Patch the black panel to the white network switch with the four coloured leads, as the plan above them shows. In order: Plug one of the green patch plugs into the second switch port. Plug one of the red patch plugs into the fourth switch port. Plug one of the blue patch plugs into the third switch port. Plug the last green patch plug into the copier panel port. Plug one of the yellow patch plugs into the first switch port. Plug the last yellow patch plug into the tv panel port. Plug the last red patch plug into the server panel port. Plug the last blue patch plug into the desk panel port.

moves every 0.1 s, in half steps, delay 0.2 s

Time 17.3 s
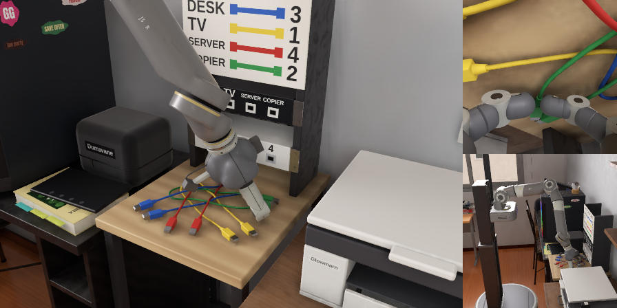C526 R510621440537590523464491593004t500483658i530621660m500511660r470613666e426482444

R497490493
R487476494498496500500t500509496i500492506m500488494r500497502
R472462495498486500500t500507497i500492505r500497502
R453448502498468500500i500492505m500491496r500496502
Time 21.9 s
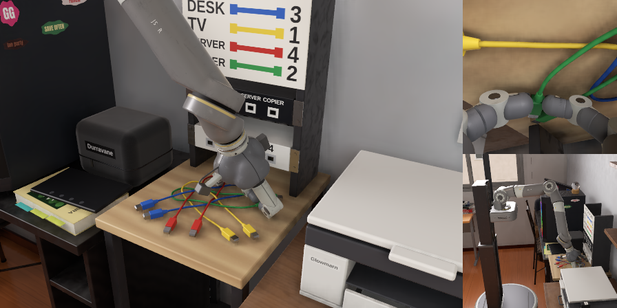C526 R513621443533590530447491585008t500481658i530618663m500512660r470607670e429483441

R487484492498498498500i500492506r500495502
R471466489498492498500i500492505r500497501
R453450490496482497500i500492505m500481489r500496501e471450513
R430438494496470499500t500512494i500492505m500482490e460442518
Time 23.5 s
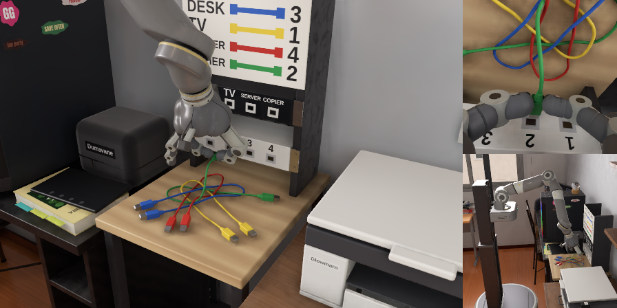C526 R489603461516590540408498540008t500481659i530594676m500513660r470593676e413468450

hold
hold
hold
hold
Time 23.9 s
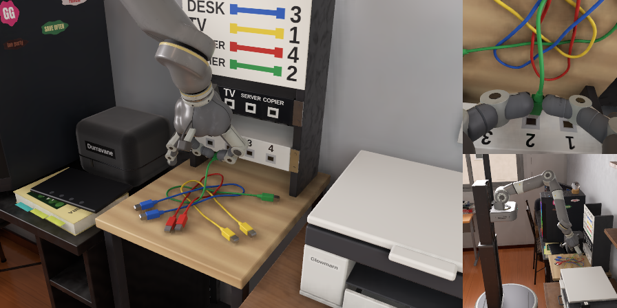C526 R489603461516590540409498540008t500481659i530594676m500513660r470595676e413468450

hold
hold
R505498507495498503500
R510496514493498507500
R508496512t500508496m500489494
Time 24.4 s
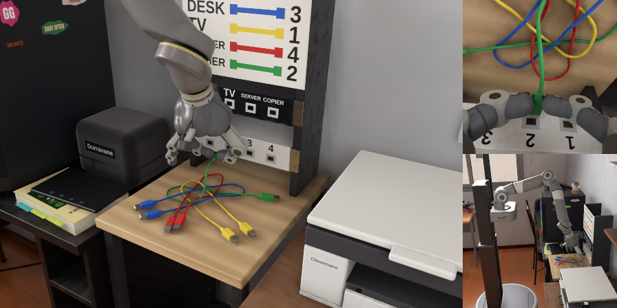C526 R489603461516590540409498540008t500481659i530594676m500513660r470594676e413468450

R505498507t500507496m500490495
R505498507
R505500507
R505500507498500500500
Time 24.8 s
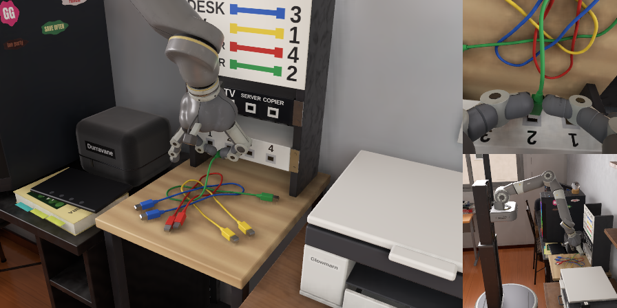C526 R491602464513592537408497540008t500481659i530594676m500513660r470594676e413469450

R503498505
R503498507500498500500
R503500507
R505500507500496500500
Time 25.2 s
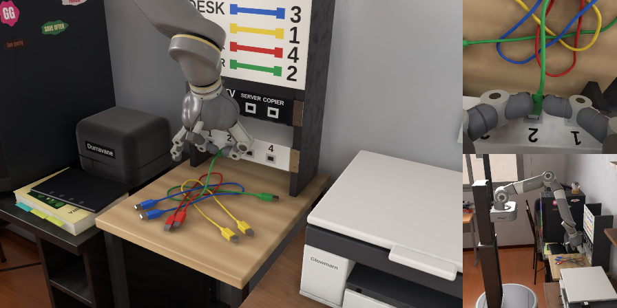C526 R492602465513592536408497540008t500481659i530594676m500513660r470594676e413469451

R505500507500494500500t500508495m500488493
R505500509500494500500t500510495m500486492
R504500511500494500500t500511494m500484491
R506500515t500512493m500482489
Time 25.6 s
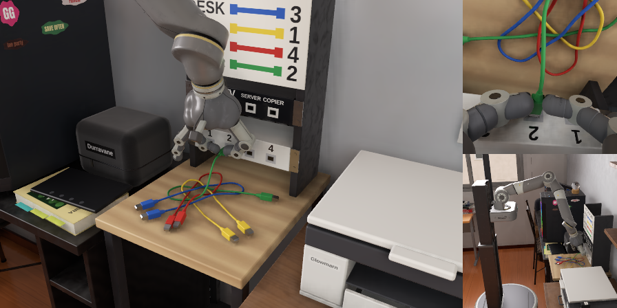C526 R492602466512592537407497537008t500481658i530594676m500513660r470594676e414470450

R506500515t500513493m500480488
R505500517t500514492m500479487
R507500521
R508500524
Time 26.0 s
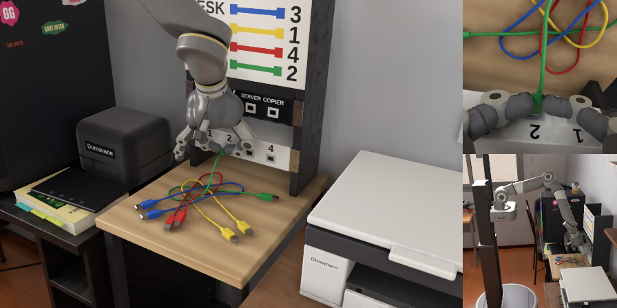C526 R493602466511592537406497535008t500482658i530594676m500513660r470594676e414471450

R508502524
R505502517
hold
hold
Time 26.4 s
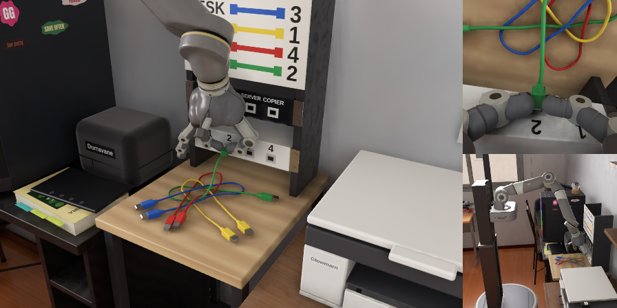C526 R494602468511592537406497535008t500482658i530594676m500513660r470595676e414471450

hold
R501502508
R497502504
R496504501
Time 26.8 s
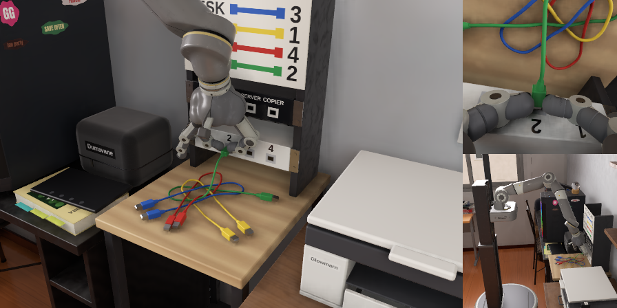C526 R494602469510592537406497533008t500482658i530594676m500513660r470594676e415471450

R494504499t500510494m500484490
Rt500504498m500494497
R494504499t500499500m500501500
Rt500498500m500502500
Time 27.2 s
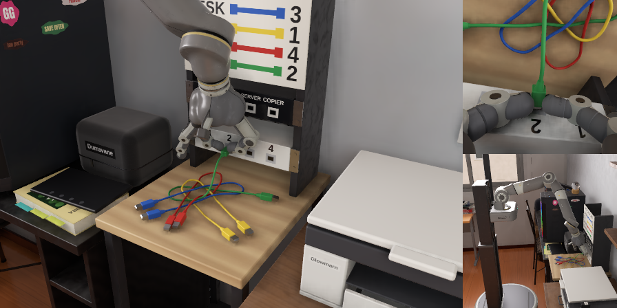C526 R494602468511592537406498533008t500482658i530594676m500512660r470594677e415471450

R496502499500502500500t500496500m500504500
Rt500496500m500505500
hold
Rt500499500
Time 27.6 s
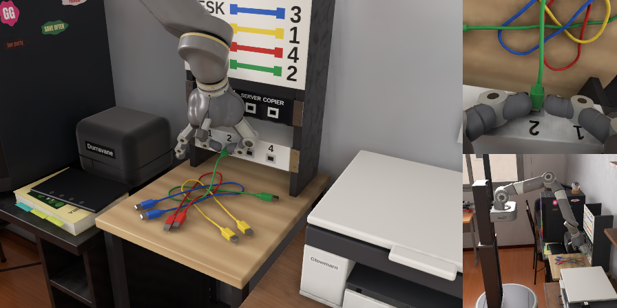C526 R494602468511592537406497534013t500479658i530594676m500515660r470594677e414471450

R498502498500502500500t500501500
R494502489502508500500t500501500
R491504480502514500500
R492504476502520500500i500515492m500501500r500515492
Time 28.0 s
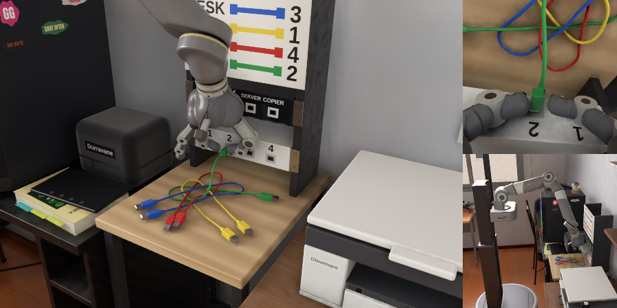C526 R493602468511592537406497535017t500477658i530594676m500518660r470594676e414471450

R493504481502522500500t500501500i500517491r500520489
R496502489502514498500i500517490r500523486
Ri500516489r500516489
Ri500513490r500510492
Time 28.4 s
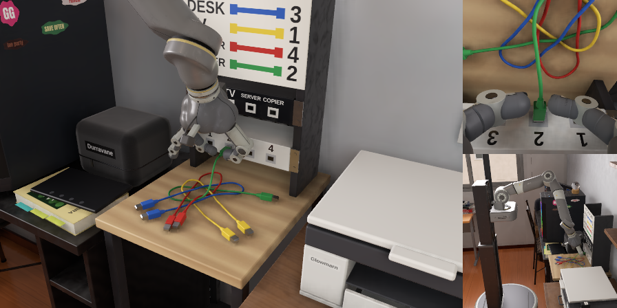C526 R492603463517591537413496548017t500478658i530608669m500518660r470610668e413468450

Rt500504500i500509492m500495500r500506495
Rt500505500r500503497
Rt500505500m500495500
Rt500500499m500499499
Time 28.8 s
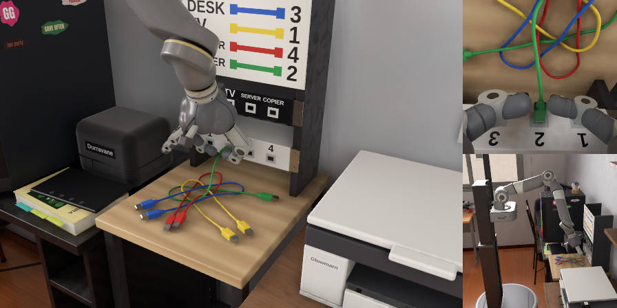C526 R492603463517591537413497549013t500480658i530623659m500516660r470623658e413468450

Rt500503498i500498502m500494497r500498502
Rt500502500i500501500m500499500r500501500
Rt500503499i500499502m500495498r500498502
Rt500507496i500493506m500489494r500496504
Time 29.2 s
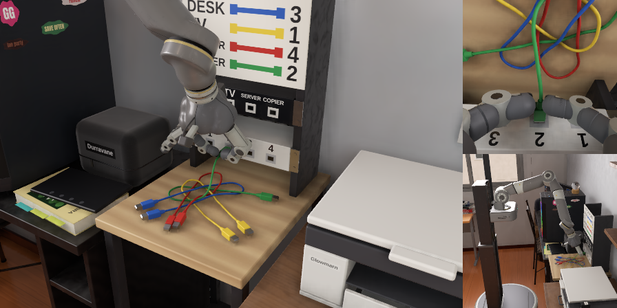C526 R492603463517591537413497549004t500484657i530623658m500511659r470624658e413468450

Rt500500501i500500499m500502501r500501499
R502500502i500504496
R505500507i500503497m500505503
R504500511i500503497m500502501
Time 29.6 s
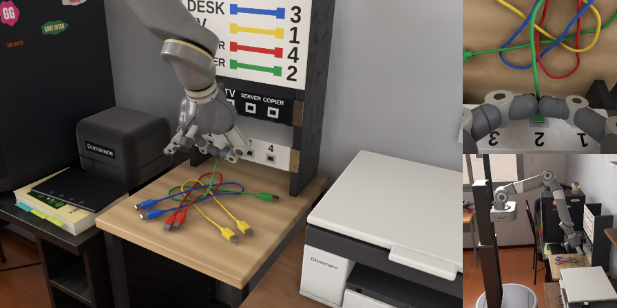C526 R492603463517591537413497549001t500486657i530618663m500510658r470623659e413468450

R502500511
R501498516i500504497
R503498521
R504496523i500505496
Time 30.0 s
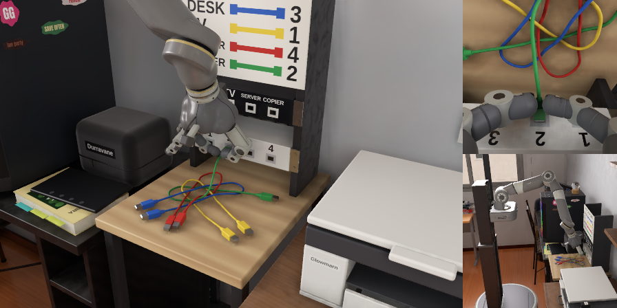C526 R492603464517591537413497549004t500485658i530617664m500513660r470625657e413469450

R506498525i500505496
R509498528i500505496
R510498524t500500501
Rt500499502
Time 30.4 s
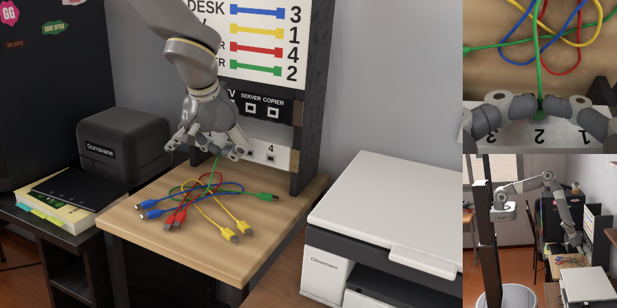C526 R493603465517591536413497549004t500486657i530622660m500513660r470625657e413469451

R508496524
Rt500498503m500499500
hold
R506496523
R503496517t500498504
R498498510t500497504
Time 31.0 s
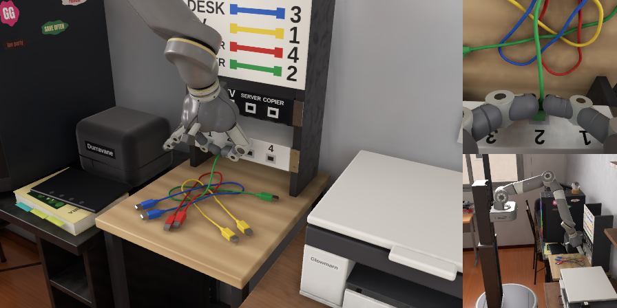C526 R493603465517592536413497550003t500486656i530625657m500513660r470625657e413469451

R495498503
R494500499t500493503m500504500e495502503
Rt500486502m500510500
Rt500487500
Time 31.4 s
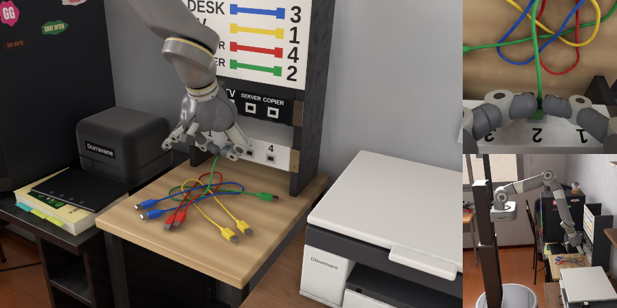C526 R492603465518591537413497549005t500485659i530625657m500512660r470625657e413468451

R500500498t500494498
Rt500500498
hold
R498498500
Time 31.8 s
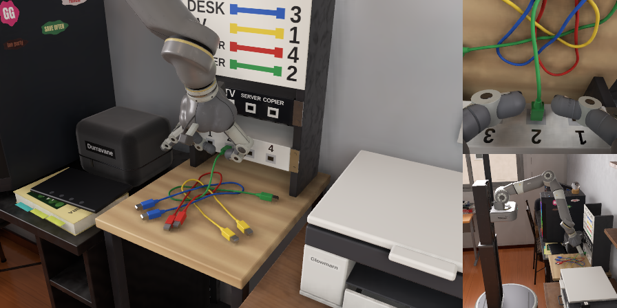C526 R492603465517591537413497549025t500473659i530625657m500522660r470625657e412469451

R491494490
R488490478
R486488461
R493486446502500500500
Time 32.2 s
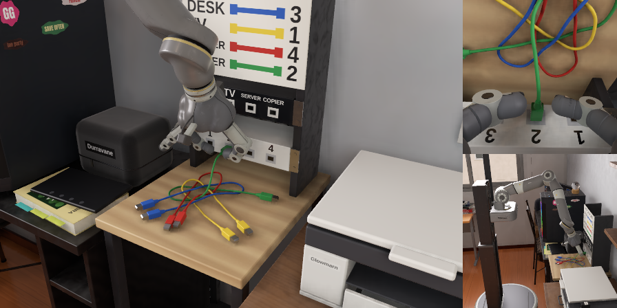C526 R491602463517591537413497549024t500475658i530625657m500522660r470625657e412468451

R521488435506498501500
R555494426510494502500
R580502424512492502500e586528437
R589508428514492500500e587540432
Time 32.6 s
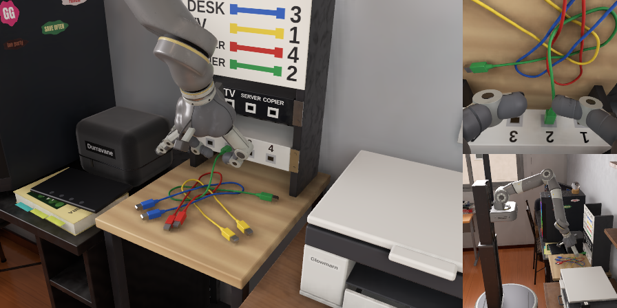C526 R493599451517590540412496548024t500475658i530625657m500522660r470625657e416464447

R585522443514492498500e583554431
R573536464514492498500
R553548489510494500500
R533552508506496499500
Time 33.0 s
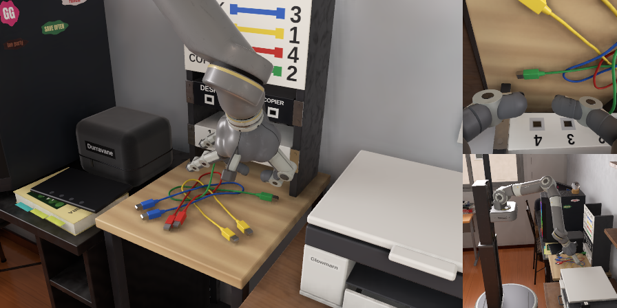C526 R511603438514586550409491541024t500475658i530625657m500522660r470625657e434473432

R517542517
R508528514
R503512509500500498500
hold
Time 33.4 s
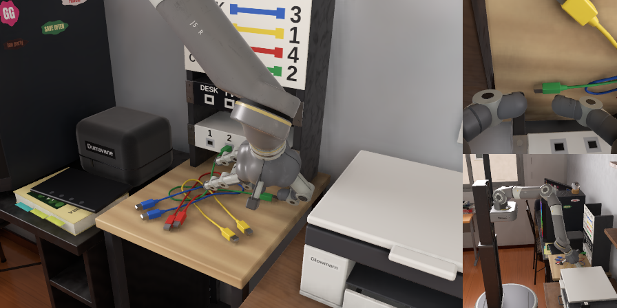C526 R518613439512584554408489538024t500475658i530625657m500522660r470625657e443485425

R500500500
hold
R500502502
R500506510500502498500
R505512519498502498500
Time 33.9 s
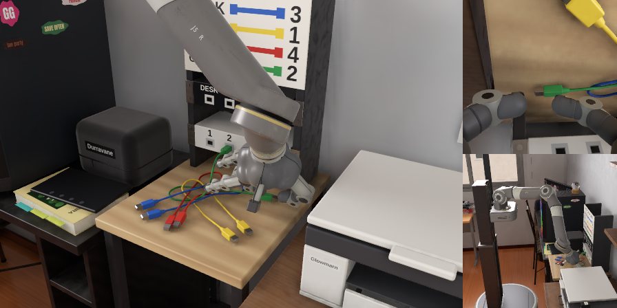C526 R518614439513583554408490538024t500475658i530625657m500522660r470625657e443487425

R509516530497502495500
R512516537497502495500
R511512540499502496500
R512506539
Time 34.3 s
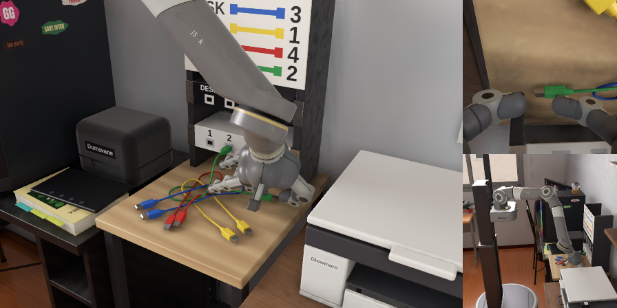C526 R520617444515584553408492539024t500475658i530625657m500522660r470625657e442489427

R511500530
R507500521
R504504513
R501510506502502502500
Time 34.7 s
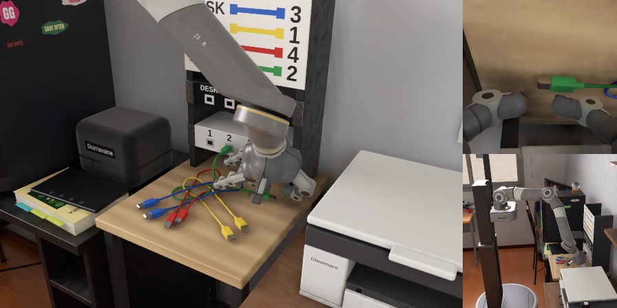C526 R522618452516584552408494539024t500475658i530625657m500522660r470625657e440492430

R500510502503502505500
R500508500501500504500
R495506491
R489506480500500502500
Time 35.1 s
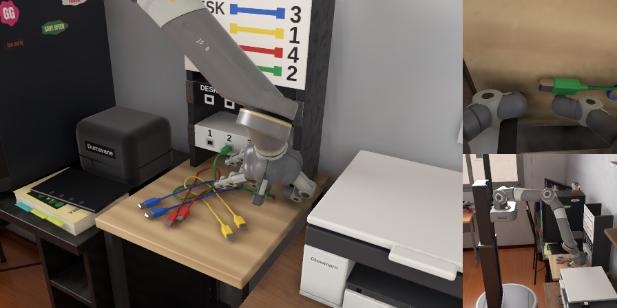C526 R523620453515583553409491540024t500475658i530625657m500522660r470625657e441494429

R482506460493500503500
R476504447487498506500
R476504447485498506500i500499500m500501501
R479502456487498506500
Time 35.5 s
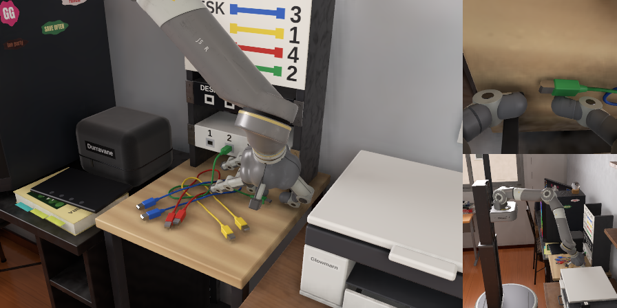C526 R520620448513585550409490540024t500475658i530625657m500522659r470625657e441493428

R491492472489494504500
R502480486491486503500m500501501
R504472490491468503500
R500468486489450504500i500500501e506510491
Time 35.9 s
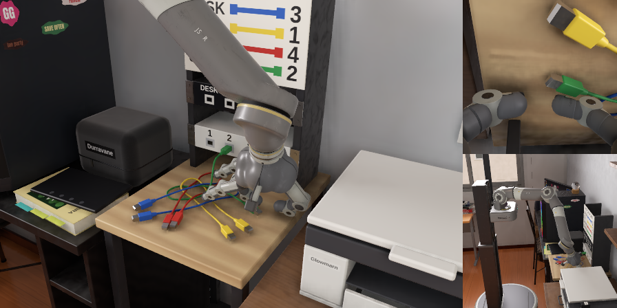C526 R517619439508590543408490537024t500475658i530624657m500523660r470625657e440491429

R495472483487430504500
R486482485485416504500i500500501
R478492496484414501500
R472498509486420500500
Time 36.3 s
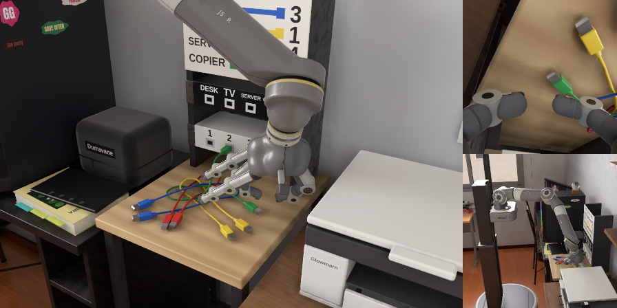C526 R516613436489593534401490495025t500475658i530625657m500523661r470625657e442493427

R473502516488438498500i500501499
R480504513492458497500
R490502509496480497500
hold
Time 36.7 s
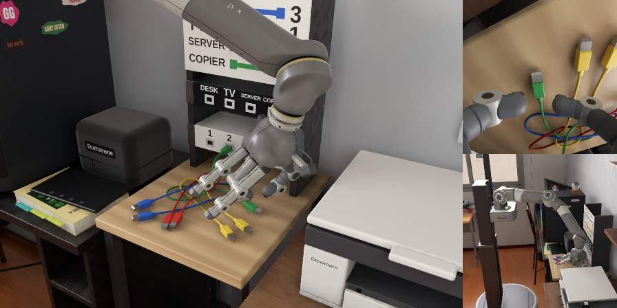C526 R510613438476596514417488445025t500475658i530623659m500523661r470625657e441498429

R500500502500500500500
hold
R500502500
R498510502500508500500
R495520505500516498500
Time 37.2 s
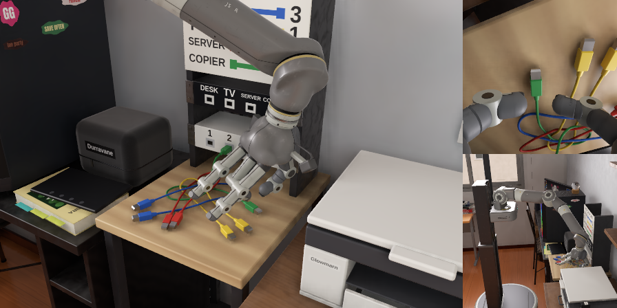C526 R509613438476596512420488441025t500475658i530623659m500523661r470625657e439499431

R493530507498520498500
R493534505498520498500
R496528501
R498516500
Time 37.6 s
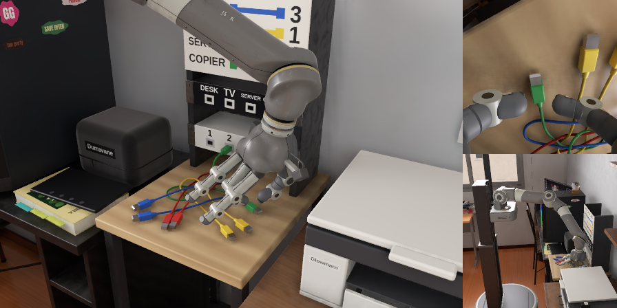C526 R508618439479597514414488451025t500475658i530623659m500523661r470625657e438500433

R500506500
hold
Rm500500499
Rt500505500m500494499
hold
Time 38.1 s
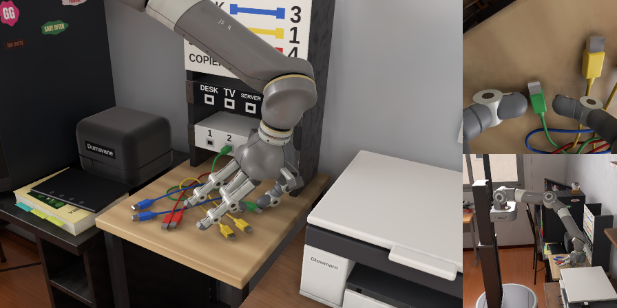C526 R508621439480597515412489453024t500475658i530623659m500523661r470625657e438502433

Rm500495500
Rt500503500m500495500
Rt500503500m500495500
Rt500498500m500499500
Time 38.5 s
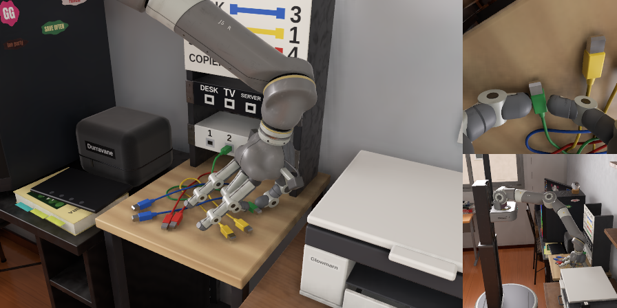C526 R508621439480597515412489453014t500480658i530623659m500517660r470625657e438502433

Rt500501499i500501499m500497498r500498501
Rt500503498i500497502m500493496r500495505
Rt500506497i500493506m500490494r500493506
Ri500492507m500491495r500492506
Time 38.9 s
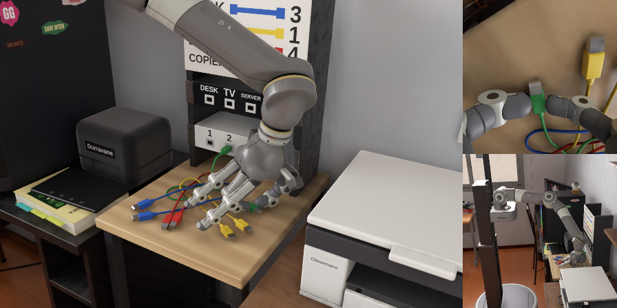C526 R508621439480597515412489453012t500480657i530622659m500515660r470623658e438502433

R500496498498502502500t500507497i500493505m500490496r500492506
R503488496497502506500t500505499i500494504m500494498r500492506
R509486483494506509500t500503499i500494504m500497499r500492505
R516488466494514509500i500494503r500492505
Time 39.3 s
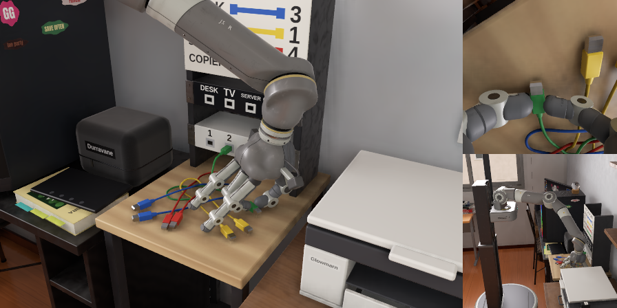C526 R508621439479597514412487454009t500481657i530611668m500514659r470614666e438502433

R520492453495522505500m500496498r500492505
R524496441495528503500i500496502m500495498r500492505
R523502445498528500500i500493503
R519508459500522498500t500504498i500493504m500494497
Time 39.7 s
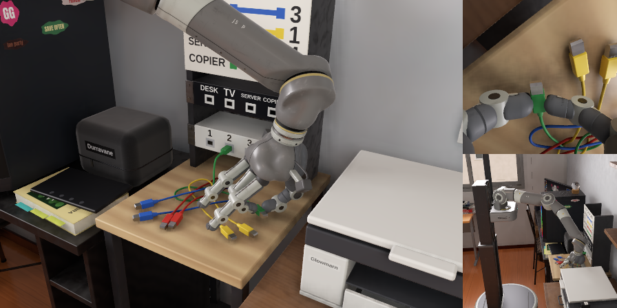C526 R512618431475596513408481466010t500481658i530604672m500514660r470604672e442503427

R510510477501514496500i500493503m500493496
R501510494501506496500t500505498m500492496r500499500
R500508502501502496500t500502499i500499500m500496499
R500504502t500499500i500504499m500500501r500501500
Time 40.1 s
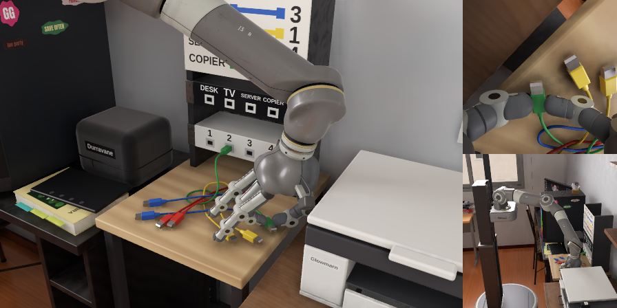C526 R515620423479596517404482480010t500481657i530596675m500514660r470599675e445503422

Rt500498500m500502500
Rt500497500i500502499m500503500
Rt500496500m500504499
Rt500495500i500507496m500506500r500506496
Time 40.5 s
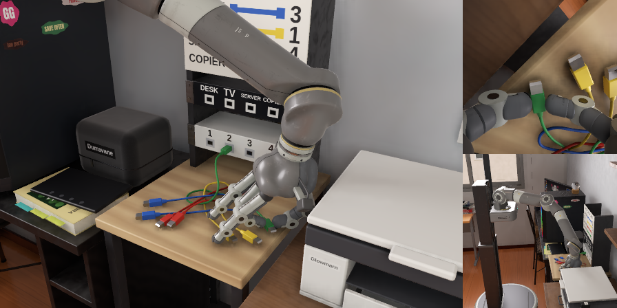C526 R515621424480597517403483481013t500479658i530600675m500516660r470600675e445503423

Rt500497500i500516490r500511493
Ri500516490r500513492
Ri500515489r500514490
Ri500511492r500511492
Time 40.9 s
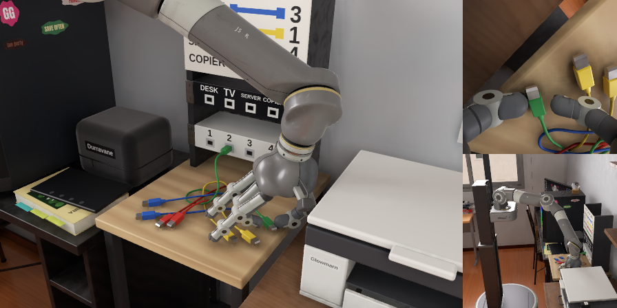C526 R515621424480597517403483481023t500476657i530610668m500521660r470608670e445503423

R500492500i500508494r500509493
R500480502r500507494
R500466502501500496500
R498458500503500494500i500501499
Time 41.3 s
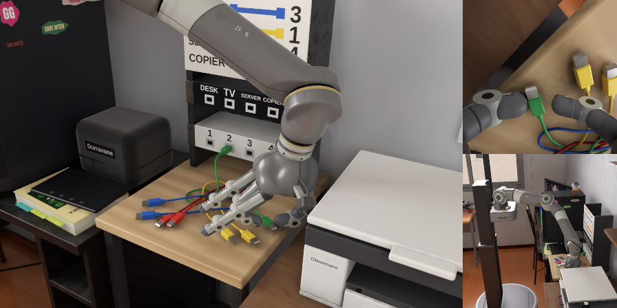C526 R515620424480597517403483481024t500475658i530624658m500522660r470622659e445503423

R498464500503500496500
R500482500500500498500i500502498
hold
hold
